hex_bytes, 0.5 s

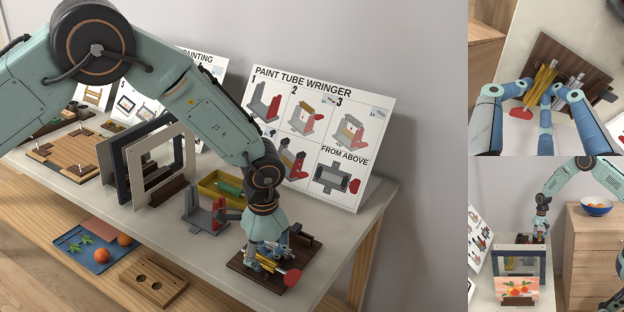R 72 658 675, 9 99 12, 59 -15 79, 12, tips 0 -32 145, 5 2 145, -4 2 145. Base. Camera 697, 0 52 85, 100 0 0

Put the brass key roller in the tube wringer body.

B6096D51E800800800BF2800800800800800800800800800800800800
